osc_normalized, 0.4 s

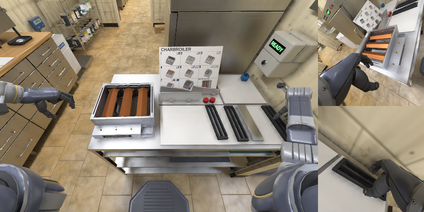R 481 -706 61, -1 1 -100, 5 -100 -1, 56, tips 15 11 125, 24 83 126, 6 82 125, -10 40 66, -21 39 60. L 403 401 239, -1 -1 -100, -76 65 0, 56, tips 15 -11 125, 24 -82 125, 6 -82 125, -10 -40 66, -21 -39 60. Base. Head 0 52. Camera 109 -1 647, 61 0 -79, 0 -100 0

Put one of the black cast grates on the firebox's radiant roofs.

[-0.005, -0.042, -0.037, 0.001, -0.004, -0.043, -0.17, 0.000, 0.000, 0.000, 0.000, 0.000, 0.000, 0.000, 0.000, 0.000, 0.000, 0.000, 0.000, 0.000, 0.000, 0.000, -0.002, 0.002, 0.000, 0.000, 0.000, 0.000, -0.17, 0.000, 0.000, 0.000, 0.000, 0.000, 0.000, 0.000, 0.000, 0.000, 0.000, 0.000, 0.000, 0.000, 0.000, 0.000, 0.000, 0.000, 0.000, 0.000, 0.000]
